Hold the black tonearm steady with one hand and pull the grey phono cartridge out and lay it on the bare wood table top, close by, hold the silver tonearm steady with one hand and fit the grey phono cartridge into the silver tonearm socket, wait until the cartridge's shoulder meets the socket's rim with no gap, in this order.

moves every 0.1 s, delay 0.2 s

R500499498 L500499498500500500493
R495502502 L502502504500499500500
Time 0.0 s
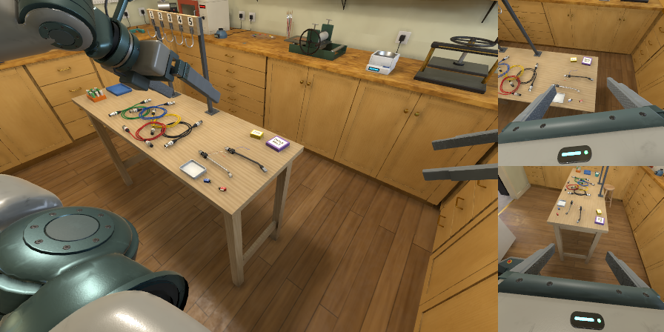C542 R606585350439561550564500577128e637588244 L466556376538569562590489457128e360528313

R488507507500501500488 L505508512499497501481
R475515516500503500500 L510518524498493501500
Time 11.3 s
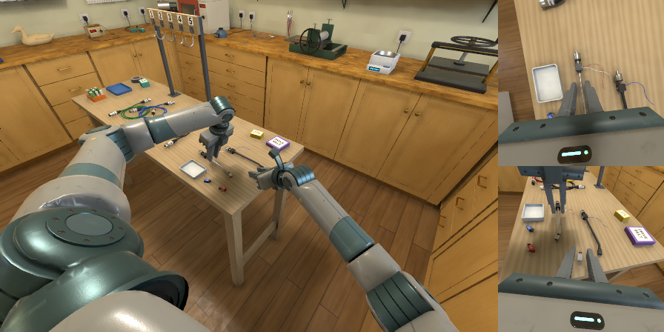C542 R505649404457557570585500552028e569615280 L461651428475594523567500574021e409586362

hold
hold
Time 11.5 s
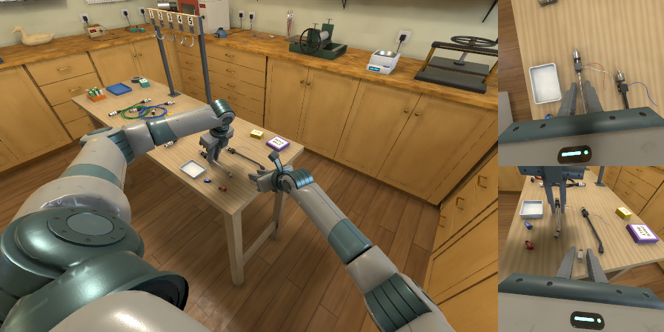C542 R505652404457557570585500552028e569616279 L461653428475594523567500574021e409586362

hold
R500499499500500500472 L500499498501500500479
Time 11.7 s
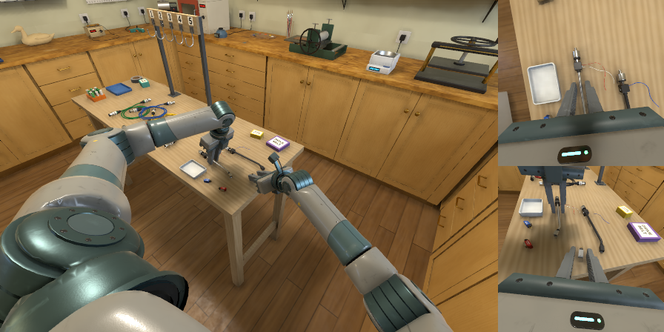C542 R505653404457557570585500552028e569616279 L461654428475594523567500574021e409587361

hold
hold
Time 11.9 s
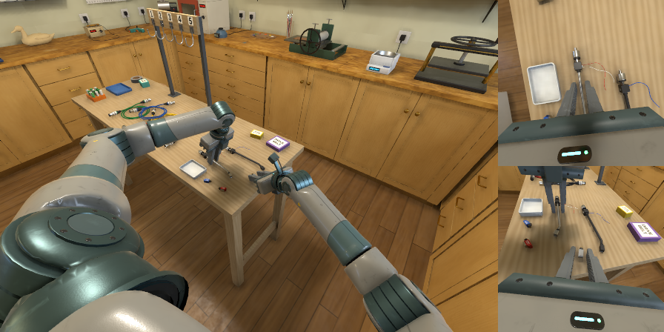C542 R505653404458557570585500552027e569616279 L461654428475594523567500574021e409587361

hold
hold
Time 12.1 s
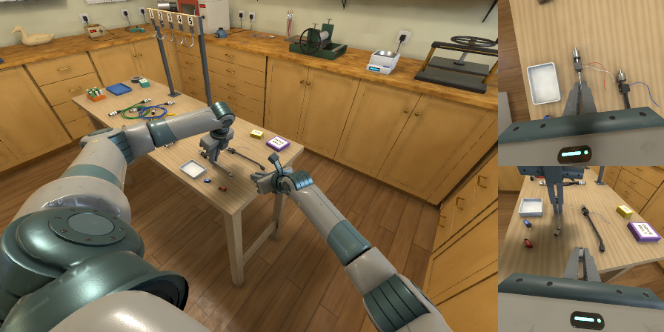C542 R505653404457557570585500552011e568616279 L460654428475594523567499574006e409587361

hold
R501492498 L500490499
R501485498 L501480499
R500475497 L504468496
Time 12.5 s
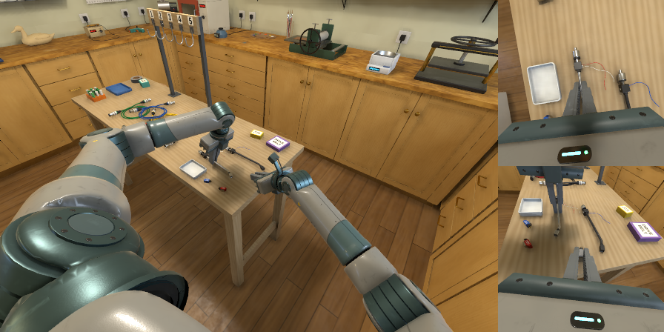C542 R505653404457557570585500552011e569616279 L460654428475594523567499574006e409586361

R499470494 L509463491499499500500
R497471482 L519468482499496500500
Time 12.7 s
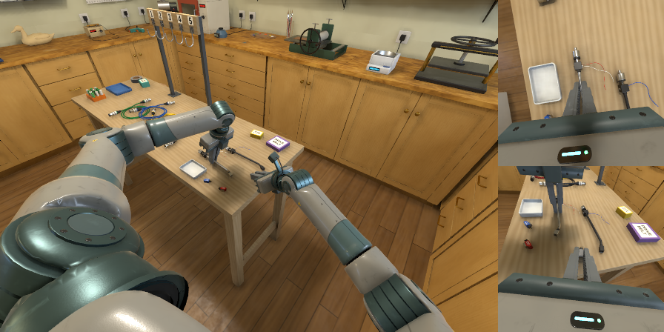C542 R505650404458557570585500552011e569615279 L461650428476594524567499574006e409585362

R494476468 L528477474498494499500
R492483458500501500500 L530488473499494499500
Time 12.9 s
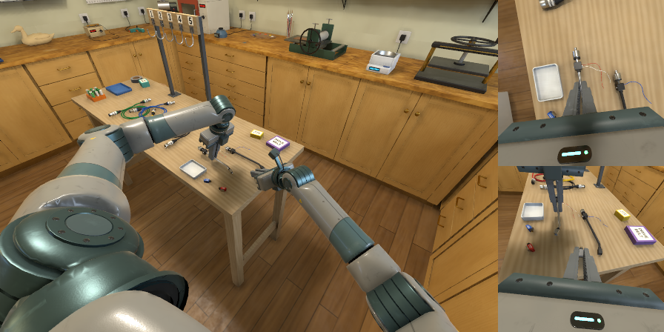C542 R505646404458557570585500552011e571615279 L462645427475594523567499574006e409584362

R491489456 L525493477499495499500
R489493468 L516496484
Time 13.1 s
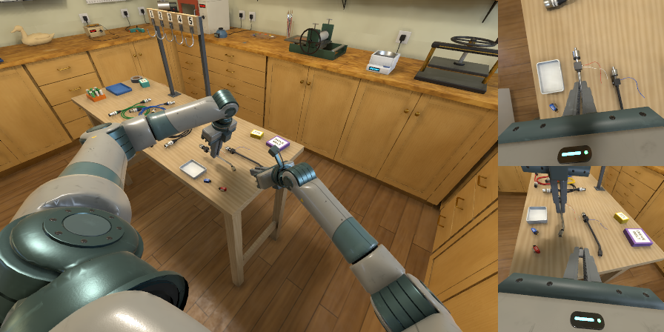C542 R504642399458557570586500552011e574617277 L467642423475594522564499577006e412585363

R487496483 L508498491
R488497497
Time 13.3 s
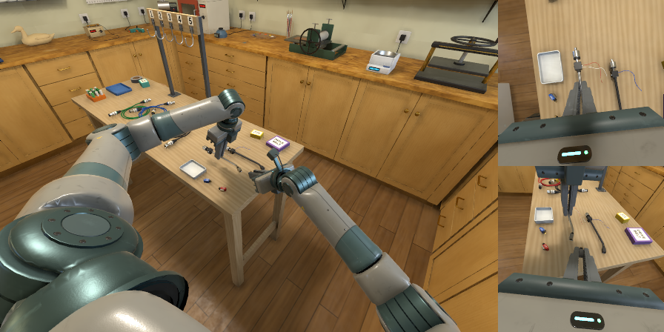C542 R502640391458557571586500551011e575621274 L471641419475595520562499578006e414586364

R490498504
R494499505
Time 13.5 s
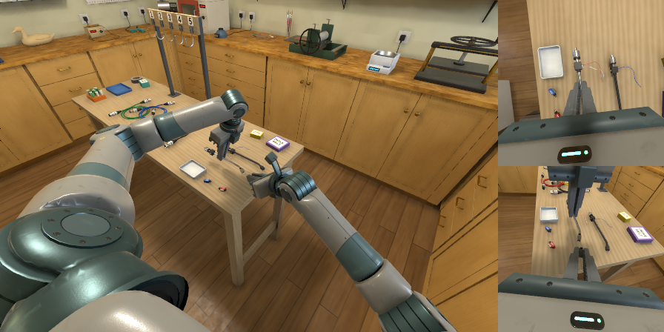C542 R500640390458557570586500551011e574621274 L472641419475595520562499579006e414586364

hold
hold
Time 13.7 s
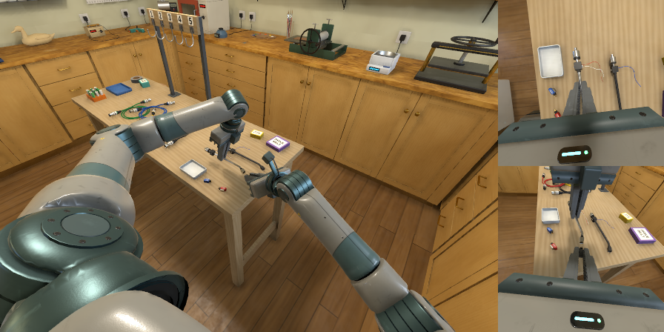C542 R498640391458558570586500551011e573620274 L472641419475595520562500579006e414586364

hold
hold
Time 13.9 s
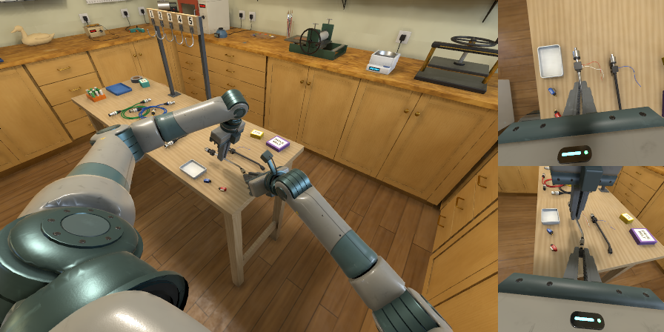C542 R498640391458558570586500551011e573620275 L472641418475595520562499579006e414586364

R499498500500500501500
R499498502
R498498502500500502500
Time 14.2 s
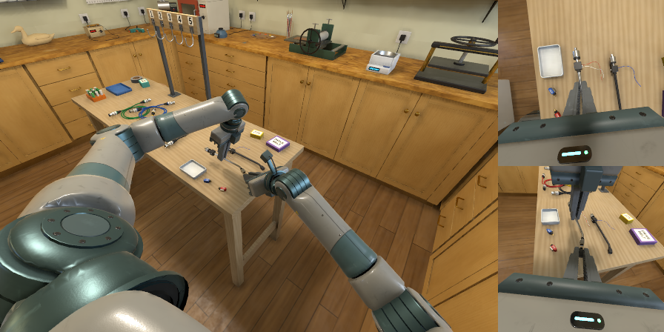C542 R498640391458557570586500551011e572620275 L472641419475595520562499579006e414586364

R498498503
R498498502
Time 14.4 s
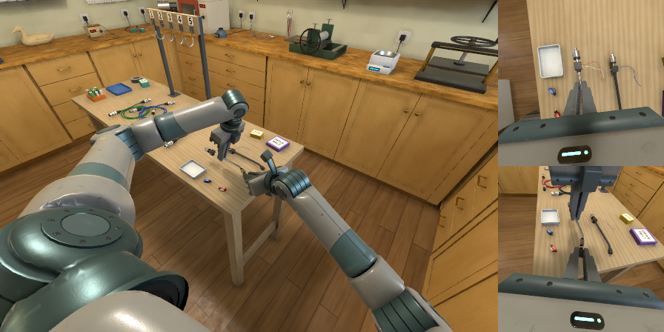C542 R498640392458557570586501551011e572620275 L472641419475595520562499579006e414586364

R498498502501500500500
R498498502
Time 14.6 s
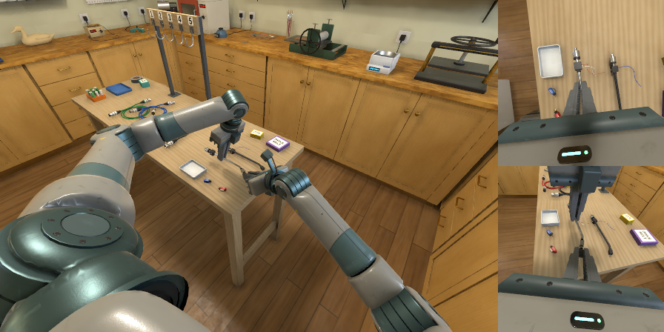C542 R497640393457557570586502551011e572620275 L472641419475595520562499579006e414586364

R498498502
R498498502
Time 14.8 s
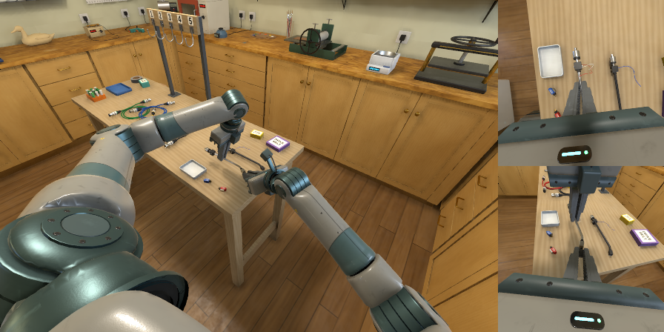C542 R497640393457557570586501551011e571620276 L472641418475595520562499579006e414586364

R498499502
R498499502
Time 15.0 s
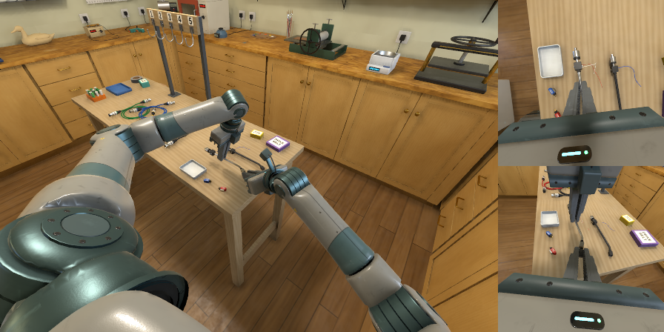C542 R497640394457557571586501551011e571619276 L472641419475595520562499579006e414586364

R497499503
R497499503 L501498498499501500500
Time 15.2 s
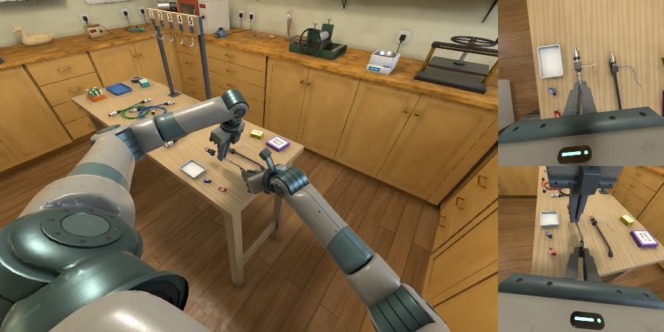C542 R497640394457557571586501551011e570619276 L472641419475595520561499579006e414586364

R497499504
R496499505501500501500 L502498497499502499500
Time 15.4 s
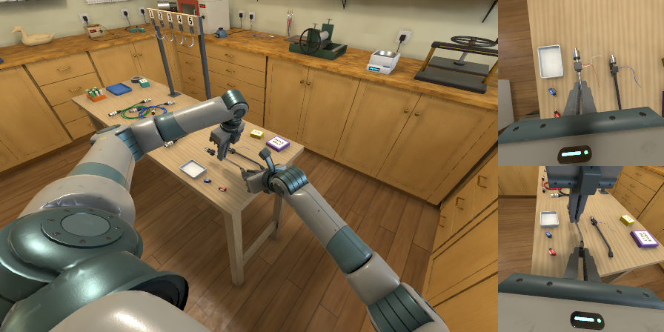C542 R496640395457557570586501551011e570619277 L471641419475595520561500579006e414586364

R496499505 L502498497499502499500
R495499505
